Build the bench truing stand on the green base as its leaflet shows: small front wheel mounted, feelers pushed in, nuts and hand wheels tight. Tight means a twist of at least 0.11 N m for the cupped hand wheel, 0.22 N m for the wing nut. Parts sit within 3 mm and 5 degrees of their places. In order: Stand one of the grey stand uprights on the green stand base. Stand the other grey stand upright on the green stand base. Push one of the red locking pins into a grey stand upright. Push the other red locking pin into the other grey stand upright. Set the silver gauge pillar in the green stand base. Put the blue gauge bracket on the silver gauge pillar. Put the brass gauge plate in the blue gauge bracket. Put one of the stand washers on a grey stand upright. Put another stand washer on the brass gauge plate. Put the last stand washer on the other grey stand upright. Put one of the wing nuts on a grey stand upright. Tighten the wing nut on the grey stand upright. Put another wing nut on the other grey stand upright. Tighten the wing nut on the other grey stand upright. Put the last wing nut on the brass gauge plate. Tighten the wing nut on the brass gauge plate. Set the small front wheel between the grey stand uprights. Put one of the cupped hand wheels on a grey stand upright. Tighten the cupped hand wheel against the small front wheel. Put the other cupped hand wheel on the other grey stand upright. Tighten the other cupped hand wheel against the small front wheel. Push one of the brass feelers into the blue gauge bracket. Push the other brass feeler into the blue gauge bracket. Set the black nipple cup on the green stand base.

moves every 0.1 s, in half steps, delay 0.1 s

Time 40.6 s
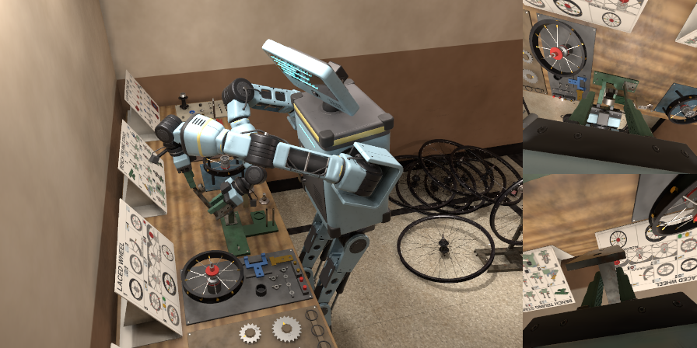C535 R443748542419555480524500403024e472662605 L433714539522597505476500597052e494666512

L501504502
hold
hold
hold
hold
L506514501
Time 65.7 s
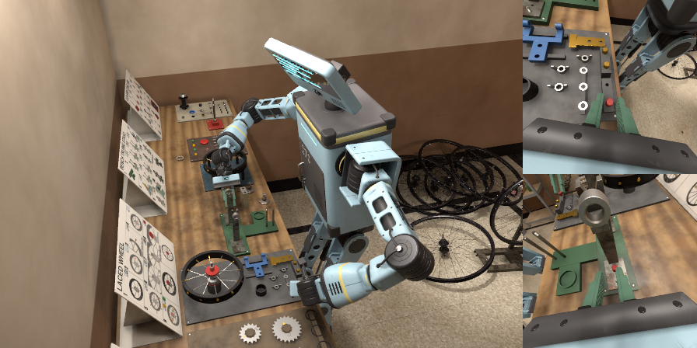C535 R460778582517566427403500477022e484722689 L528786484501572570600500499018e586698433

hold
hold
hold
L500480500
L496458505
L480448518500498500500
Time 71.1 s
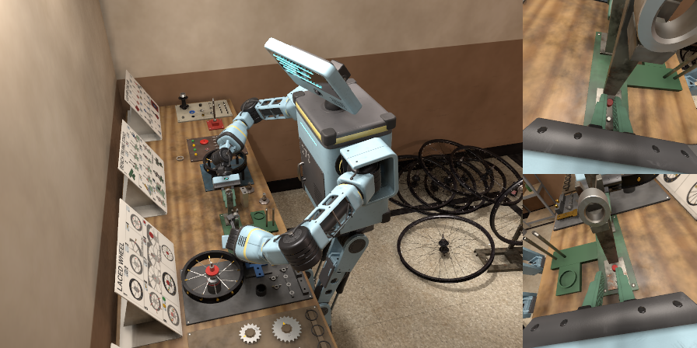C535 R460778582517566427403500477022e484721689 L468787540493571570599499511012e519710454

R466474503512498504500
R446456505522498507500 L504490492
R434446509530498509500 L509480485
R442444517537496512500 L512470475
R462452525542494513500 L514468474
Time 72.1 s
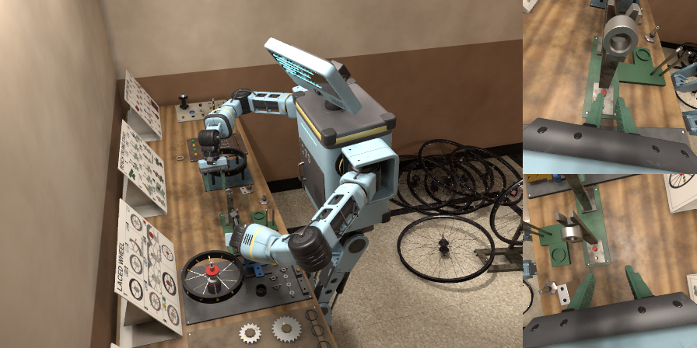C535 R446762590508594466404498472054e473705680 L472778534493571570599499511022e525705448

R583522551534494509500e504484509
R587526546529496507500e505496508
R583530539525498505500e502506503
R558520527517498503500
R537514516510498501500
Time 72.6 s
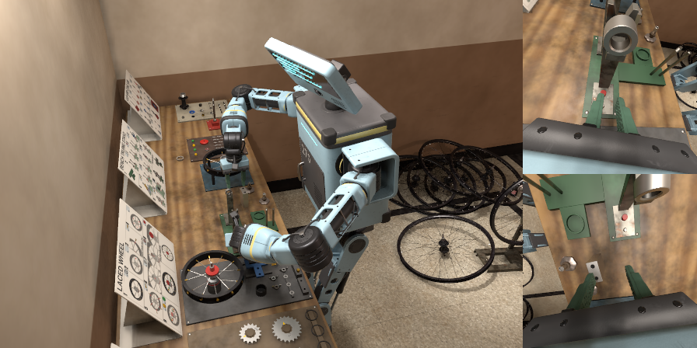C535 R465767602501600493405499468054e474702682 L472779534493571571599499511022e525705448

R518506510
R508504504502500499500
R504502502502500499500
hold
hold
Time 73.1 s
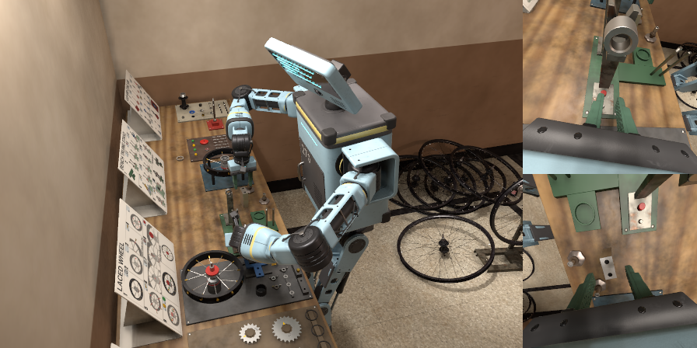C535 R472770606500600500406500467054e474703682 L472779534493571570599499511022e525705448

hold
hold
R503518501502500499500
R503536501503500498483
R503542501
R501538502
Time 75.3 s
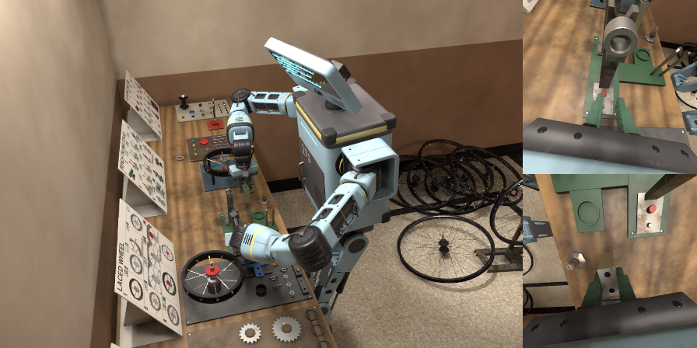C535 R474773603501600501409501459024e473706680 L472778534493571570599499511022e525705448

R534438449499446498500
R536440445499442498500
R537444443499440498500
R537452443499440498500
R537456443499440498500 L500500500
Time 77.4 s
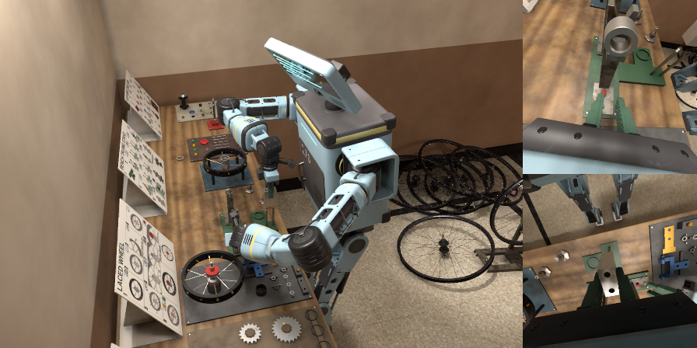C535 R500751566501600500524500403024e460694633 L472778534493571570599499511022e525705448

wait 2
R500502500
R500506500499498503500
R502510499498498504500
R502510499498500504500
R499510498499500503500
R499510498
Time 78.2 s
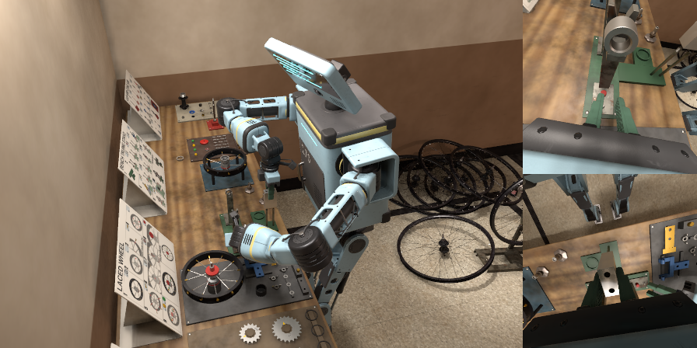C535 R500752566499600499525500403024e460695632 L472778534493571570599499511022e525705448

R500510500
R500508500
R500508500
R500510500
R500510500
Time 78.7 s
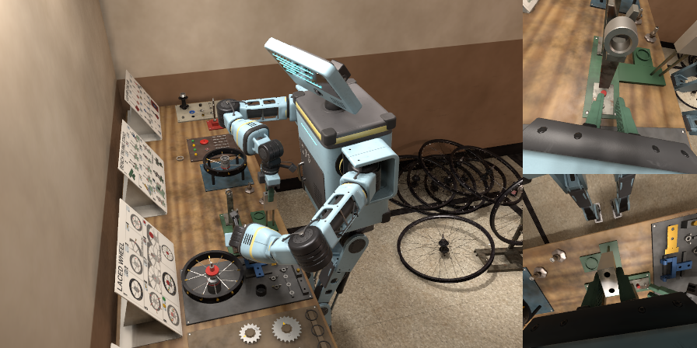C535 R500755566498600499525500403024e460696632 L472778534493571570599499511022e525705448

R500508500
R500506500
hold
hold
hold
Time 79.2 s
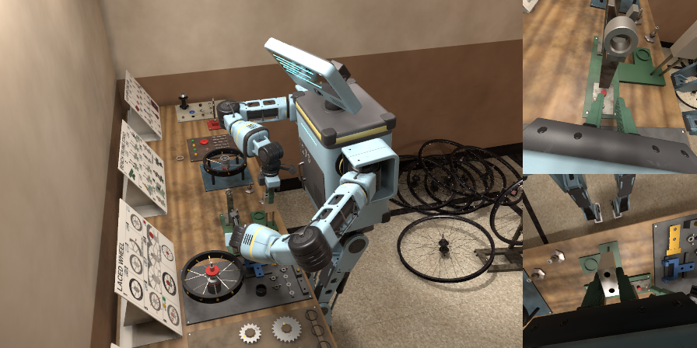C535 R500758566498600499525500403024e460697632 L472778534493571570599499511022e525705448

R500506500
R500522500
R500534500
R502536499
R502536499
R500536500
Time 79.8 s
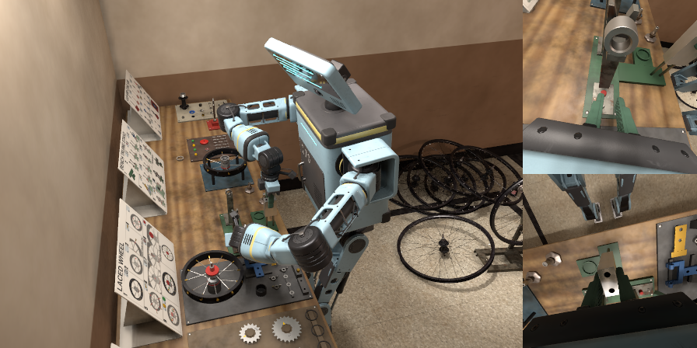C535 R500763566498600499525500403024e461701632 L472779534493571570599499511022e525705448

R500538500
R500536500
R502534499
R502530499
R500526500
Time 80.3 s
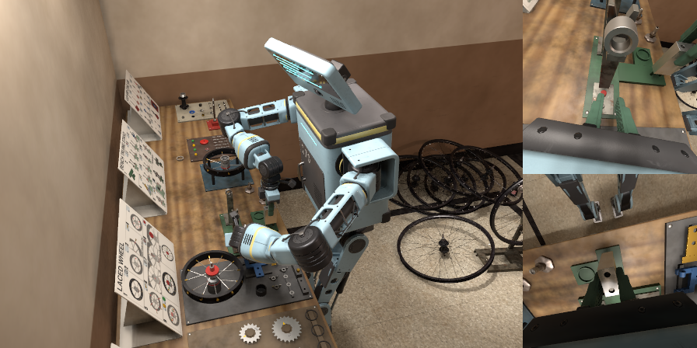C535 R500773566498600499525500403024e462707632 L472778534493571570599499511022e525705448

R500518500
R500512500
hold
hold
hold
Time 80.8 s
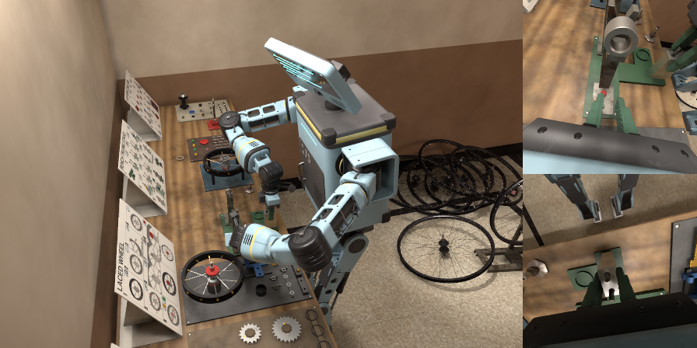C535 R500779566498600499525500403024e462710632 L472778534493571570599499511022e525705448

R500500500500500500510 L502474496497500499519
R500496500 L506450491492500498500
R500478500 L515446476477498498500
R500460500 L526460456462496494500e497400499
R499446503 L534476439451492491500e502406503
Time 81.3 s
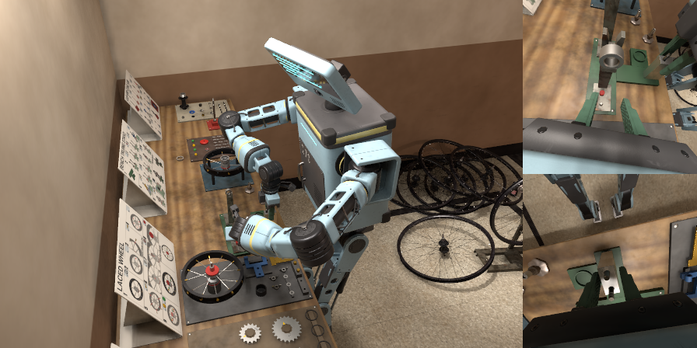C535 R500777566498600499525500403034e462709632 L473771531493576564599499512041e526696447

R496442508 L541496428446492490500e509444499
R484440523 L543506424444492491500e509470499
R472444542 L543516427444490491500e500490500
R461446561 L533528438449492495500e488506508
R453454574 L528550451457494497500e479528511
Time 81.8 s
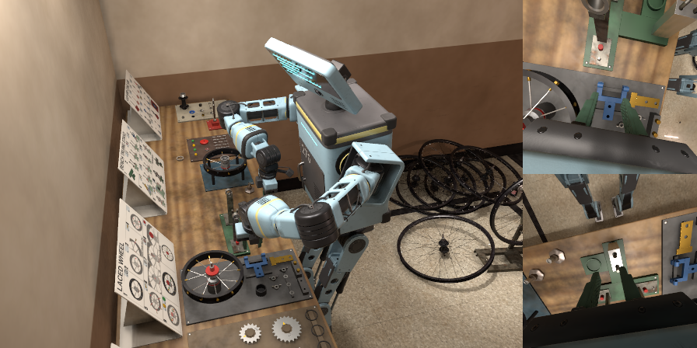C535 R498763569498600499525500403034e460699639 L483768515497596526598498519041e527681447

R449460579 L517552472473496496500e479532511
R448468582 L508546487489498498500
R450478581 L502528496
R451484575 L500514500
R459490565
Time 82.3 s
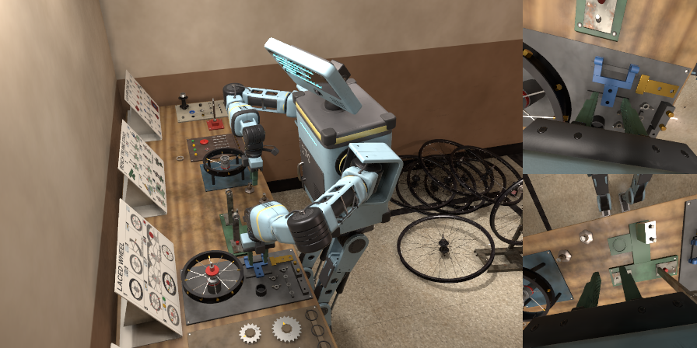C535 R483751592498600499525499403034e466692667 L489780506499600500597500524041e523688448

R466496554
R462502556
R456506565
R465508559
R475506543
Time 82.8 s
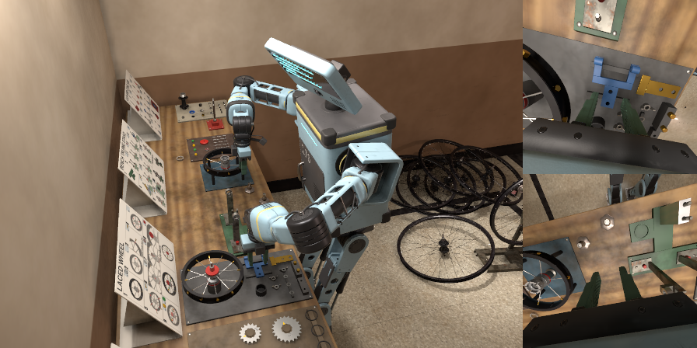C535 R473750607498600499525499403034e476692687 L488781506499600500597500524041e523688449

R488504518
hold
R500500500
hold
L500502500497500499500
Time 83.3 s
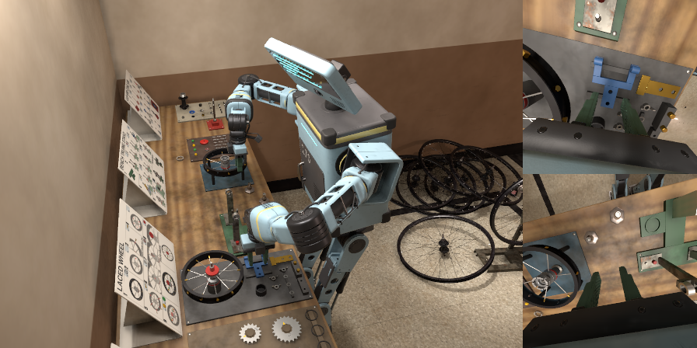C535 R468751614498600499525500403034e480693691 L488781506499600500597500524041e523688449

L502520499496498498500
L502538496498498497500
L502542496498498497500e493534504
L499534498e500538500
L500520500e502526499
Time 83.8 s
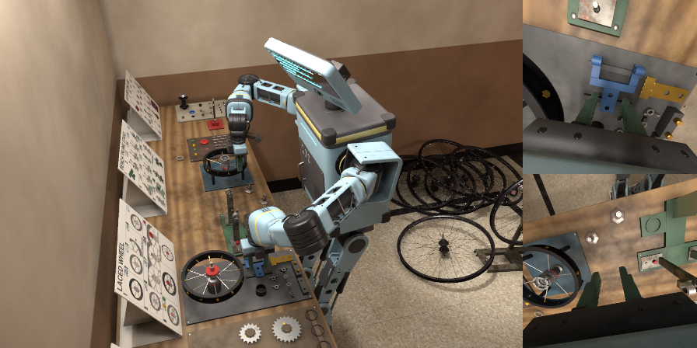C535 R468751614498600499525500403034e480693691 L489787505502600498597499525041e521692450

Re498492497 L500508500
hold
hold
R500500500
L500500500500500500460
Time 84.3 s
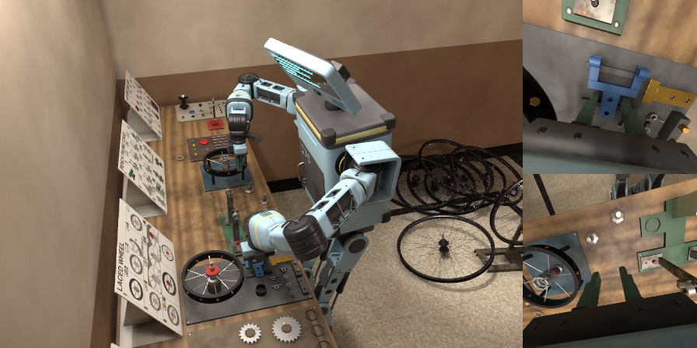C535 R468751614497600499525500403034e480692691 L489790505502600498597499525041e521696450

hold
hold
hold
hold
hold
L500478500
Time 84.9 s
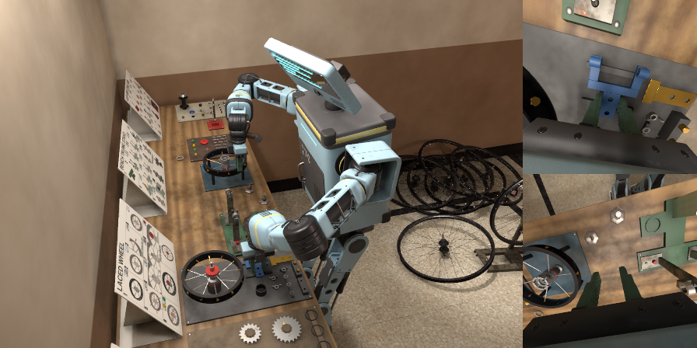C535 R468751614497600499525500403034e480692691 L489790505502600498597499525028e521696450

L501456504500498500500
L500436514500490500500
L505426526500482500500
L506414534500474500500e497456507
L506410542500468500500e492452513
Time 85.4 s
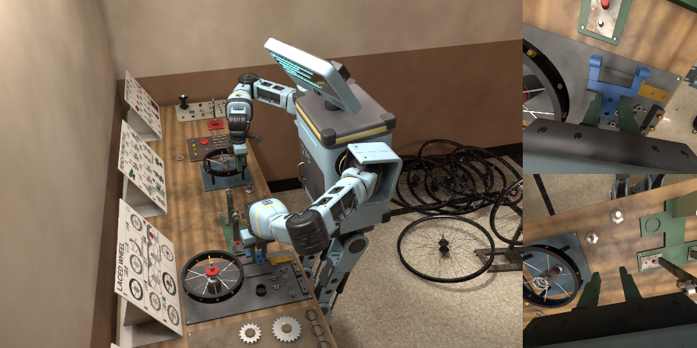C535 R468751614497600499525500403034e480692691 L489775509502600498594499534028e522690449

L507406548501464502500e488450518
L510412551500462500500e483454521
L510412558501456502500e478452531
L509418566501452502500e475450538
L511430572500448500500e467452548
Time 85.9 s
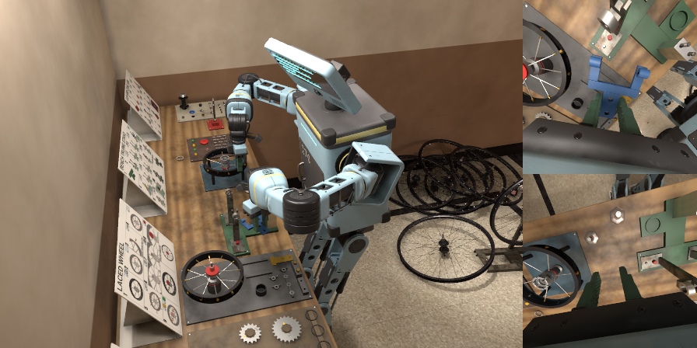C535 R468751614497600499525500403034e480692691 L492751523501600498575500566028e518677454

L512446576500444500500e464458555
L513464578503442501500e463466560
L512478573501446502500
L512496559501454502500
L508504549503462501500
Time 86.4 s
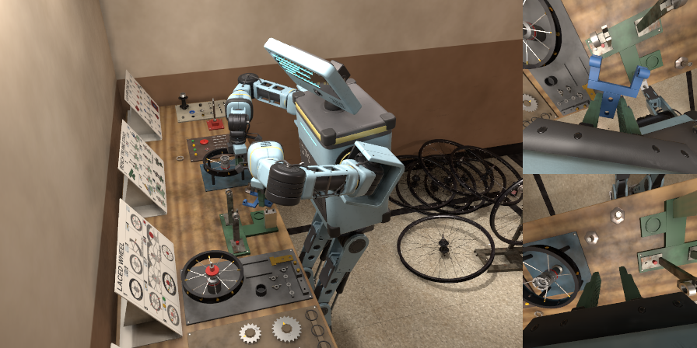C535 R468752614498600499525500403034e480692691 L495740543501600498534501594028e509666470

L508516545503466501500
L507528548500466500500
L510546556500460500500
L512562562501454502500
L510566556501458502500e469528566
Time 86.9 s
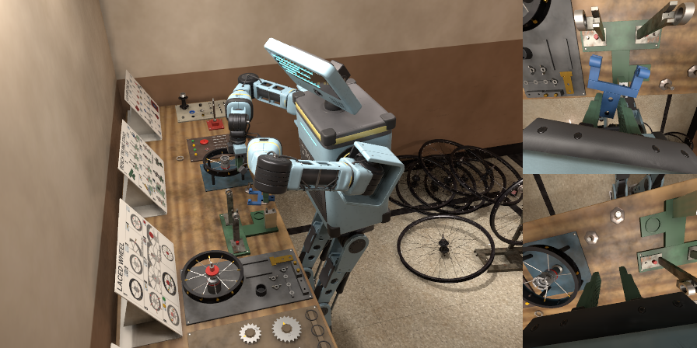C535 R468751614497600499525500403034e480692691 L497749557501600499498501600028e500667483

L507558543503468501500e477528553
L505548526503480501500e484526534
L504538509e490522518
L501520502501498502500
L501508502
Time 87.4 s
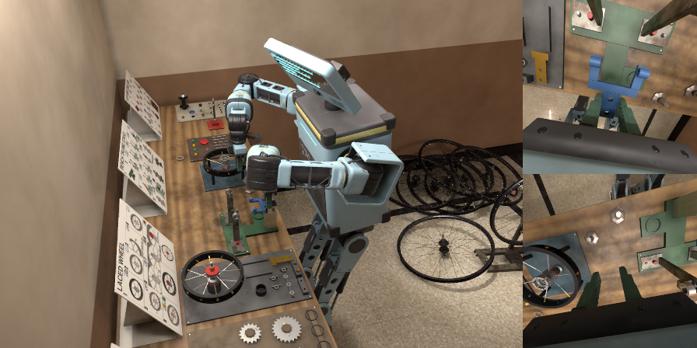C535 R468752614498600499525500403034e480692691 L498762565501600500477500597028e494675496

L501504502
hold
hold
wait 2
L500500500
L499506498499498498500
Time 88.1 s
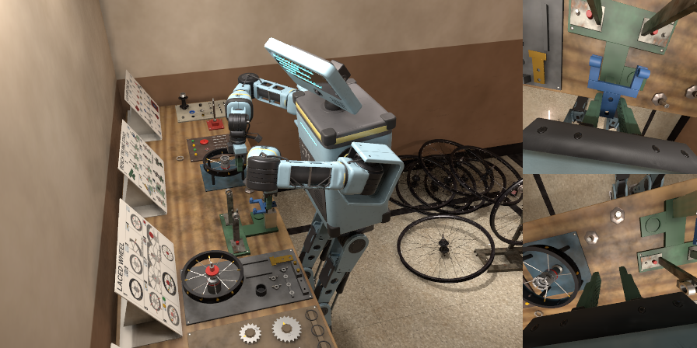C535 R468751614497600499525500403034e480692691 L498764565500600500477500597028e494676496

L499510498
L500510500501498497500
L498508501
L500508500
L500508500
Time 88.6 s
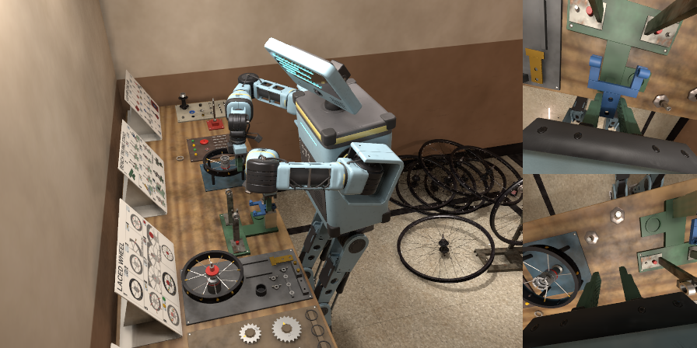C535 R468751614497600499525500403034e480692691 L498766565502600501475500597028e494678496

L500510500
L500510500
L500508500
L500508500
L500510500
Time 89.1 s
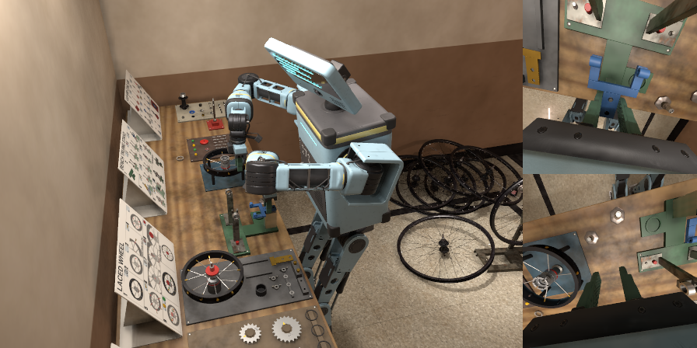C535 R468751614497600499525500403034e480692691 L498769565502600501475500597028e493680497

L500508500
L500508500
L500506500
hold
L500500500
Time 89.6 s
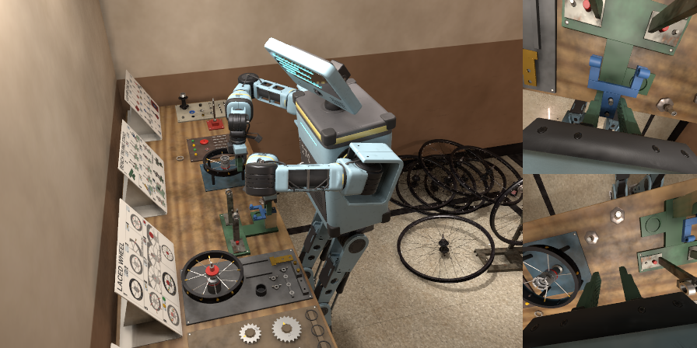C535 R468751614497600499525500403034e480692691 L498771565502600500475500597028e493681497

hold
hold
L500500500500500500510
hold
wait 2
L500490500
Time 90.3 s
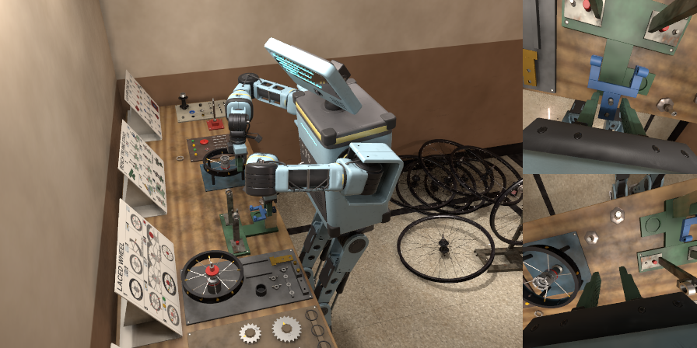C535 R468751614497600499525500403034e480692691 L498771565502600500475500597038e493681497

L500468500
L499450498
L499448496
L493456483
L486466457498500501500
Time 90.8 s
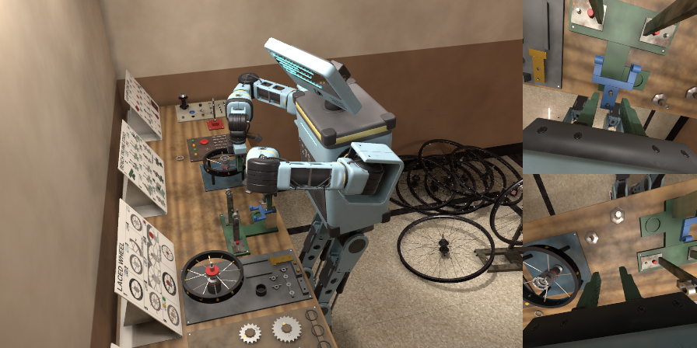C535 R468751614497600499525500403034e480692691 L498762565502600501475500597038e494676495

L480478429498500501503
L474490409e536484417
L475500407498502501500
L480506425
L485522445
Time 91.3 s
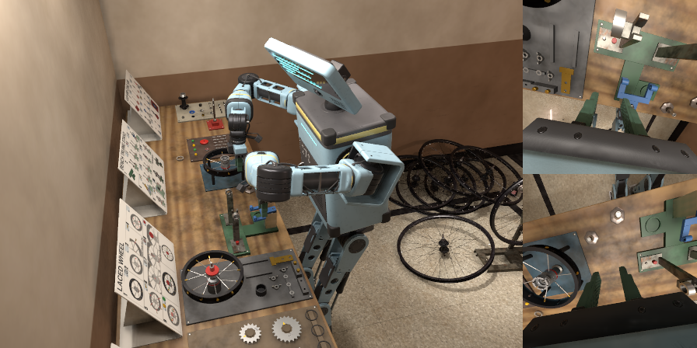C535 R468751614497600499525500403034e480692691 L493757546501600500476500597041e502672477

L488546460
L491558472499500503500
L496556483
L499540496500500500500
L500520500
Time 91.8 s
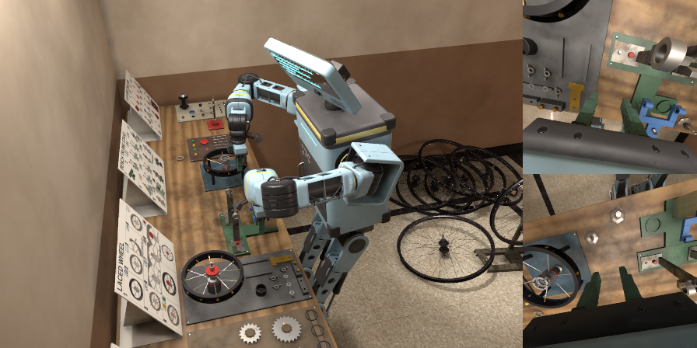C535 R468751614497600499525500403034e480692691 L490769536500600500476500597041e505679470

hold
hold
hold
B495504500
B487511500
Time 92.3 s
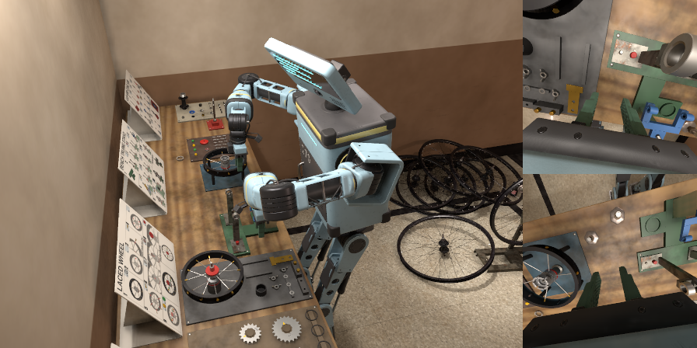C535 R468751614497600499525500403034e480692691 L490771536500600500476501597041e504681470

B477519500
R508496495501500502500 B469526500
B464530500
B463531500
B465529500
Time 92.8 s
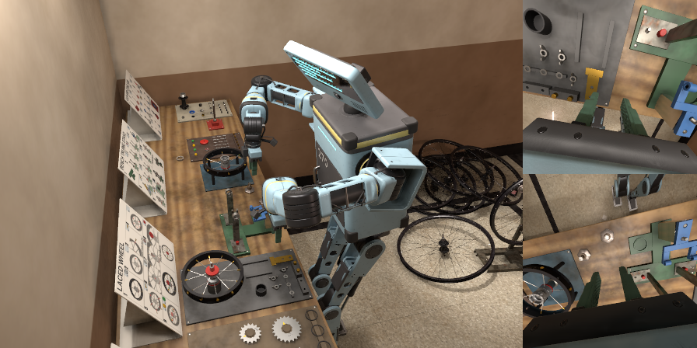C535 R486751605497600499525500403034e494692684 L508771527500600500476501597041e519680463

B471524500
B479518500
B489509500
hold
hold
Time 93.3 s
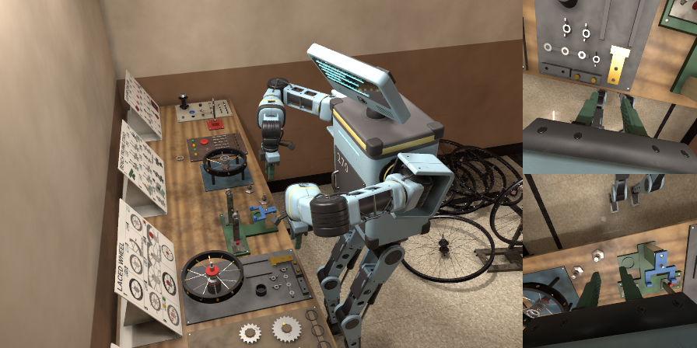C535 R500751598497600500525500403034e511692676 L522771520500600500476500597041e536681454

hold
hold
hold
hold
hold
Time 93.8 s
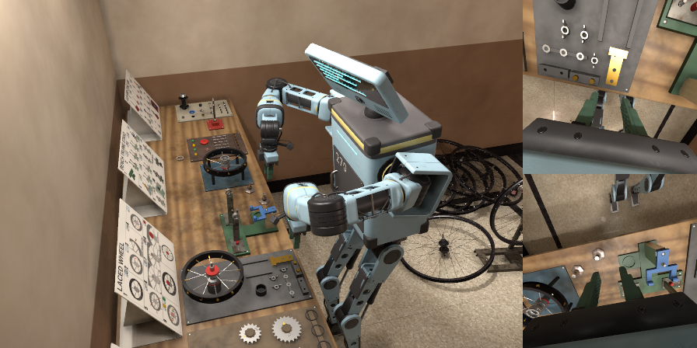C535 R499751599497600499525500403034e510692676 L521771521500600500476500597041e535680455

hold
R497500521 L489512498
R496500541 L481522496
R496500545 L479524497
R495500539 L479520497
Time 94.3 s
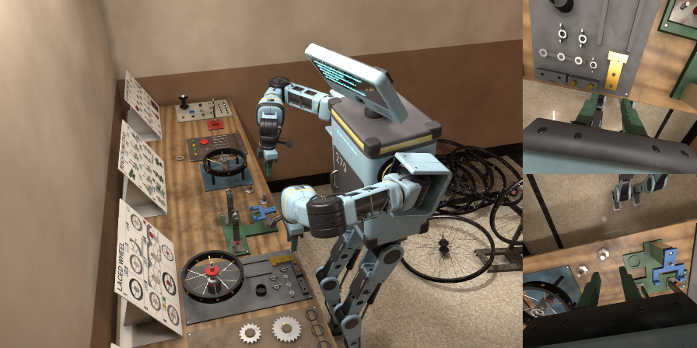C535 R499751604497600499525500403034e514692680 L518774520501600500476501597041e535682455

R495500537 L479520497
R495500537 L481520496
R495500537 L481520496501500502500
R494502538 L481520496
R495502539 L487514499
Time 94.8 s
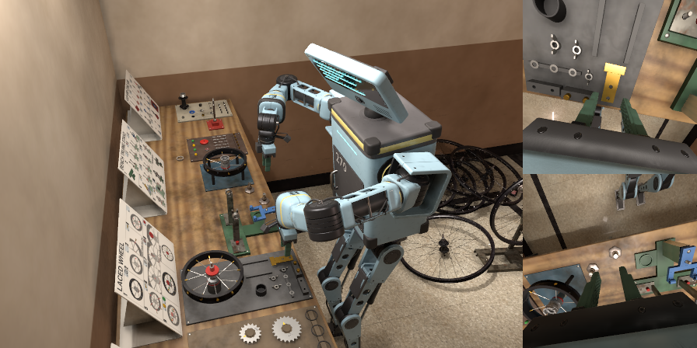C535 R497751615497600499525500403034e523692688 L513780519500600500476500597041e534686456

R495500539 L493508500
R498498525 L497502499
hold
hold
hold
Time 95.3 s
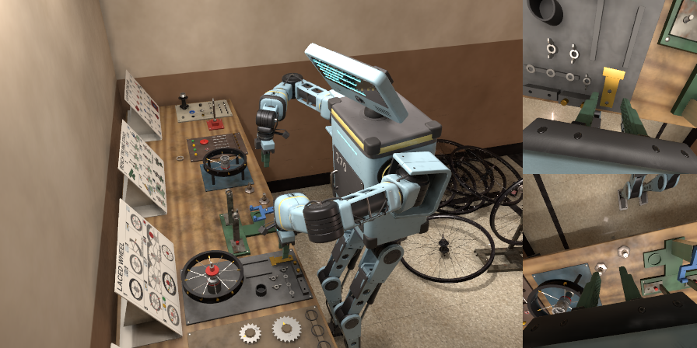C535 R496751621497600499525500403034e529693692 L512781519500600500476500597041e534688456

hold
hold
L500520500499498498500
L502540499499498496500
L502544499
L500534500
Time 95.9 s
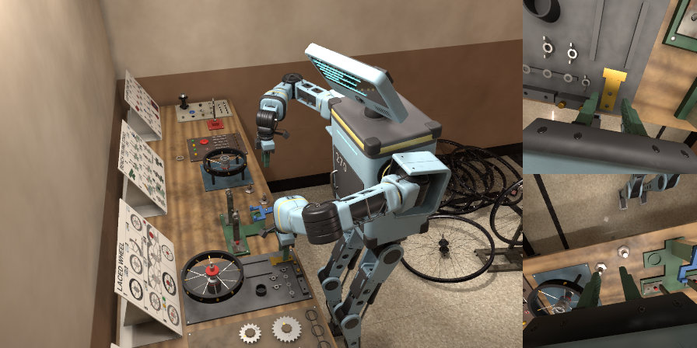C535 R496751621497600499525500403034e529693692 L512786519502600500475501597041e533691457

R500500500 L500520500e496506508
Le497498507
hold
hold
L500500500499500498460
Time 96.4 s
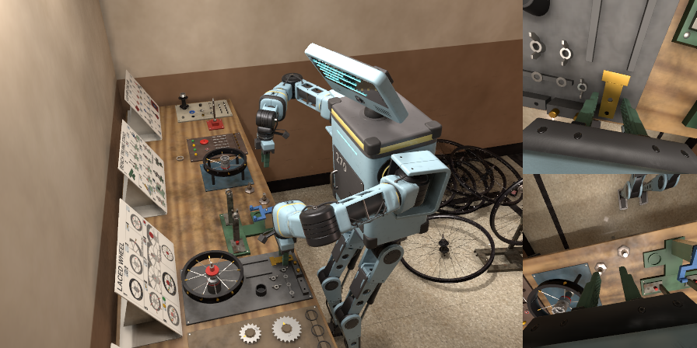C535 R496751621497600499525500403034e529693692 L512790519502600500475501597041e532693459

L500500500
hold
hold
hold
hold
L500478500
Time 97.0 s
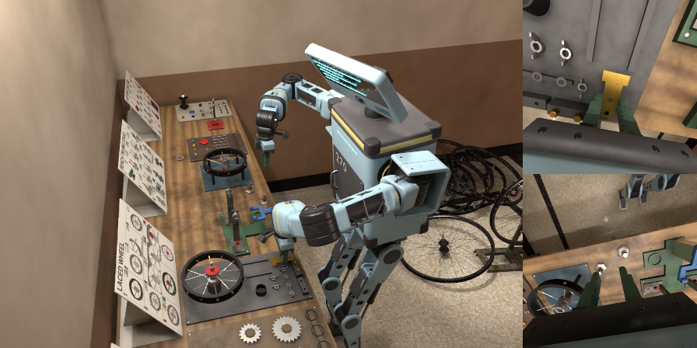C535 R496752621497600499525500403034e529693692 L512790519502600499475501597027e532693459

L499454506
L493436522
L489428538500500500500
L485422553
L481420565501500502500
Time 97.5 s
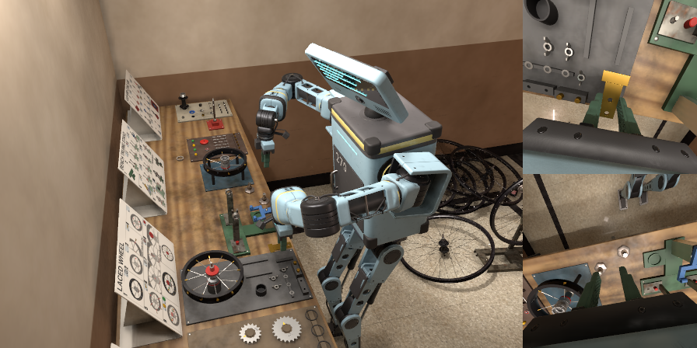C535 R496751621497600499525500403034e529693692 L510775524502600500475501597027e532686460

L476428573e480460556
L477436577
L475448583499500503500
L475462583
L479480571
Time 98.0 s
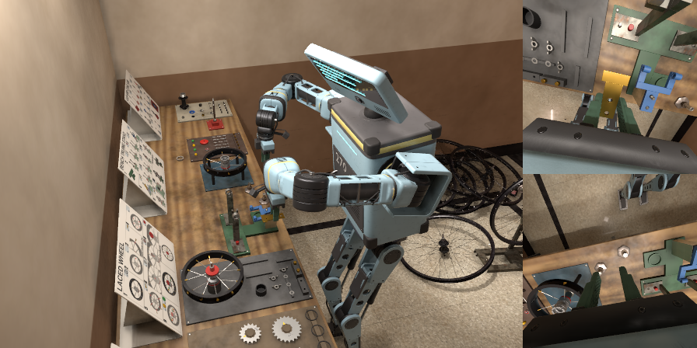C535 R496751621497600499525500403034e529693692 L503758545500600499476501597027e526677475

L481492563
L480510564
R500500500 L479524571501500502500
L486532552
L492532524
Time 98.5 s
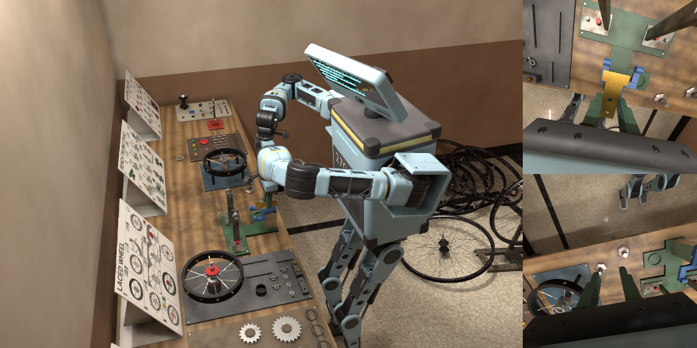C535 R496752621497600499525500403034e529693692 L498760563500600500475501597027e522681493

L496522505
L500512500
L500504500
hold
hold
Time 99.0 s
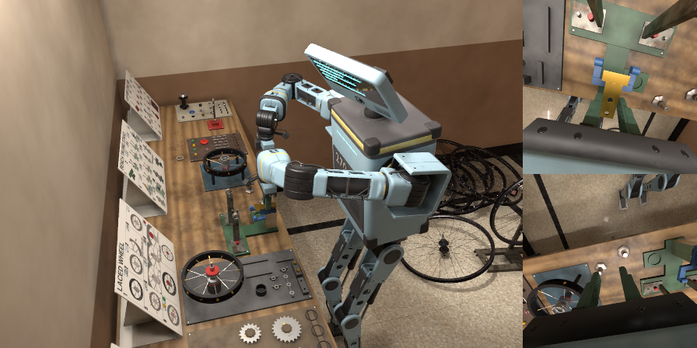C535 R496751621497600499525500403034e529693692 L497764565500600500475500597027e521684497

hold
hold
L500502500
L501506502501502497500
L504510502
L503512501
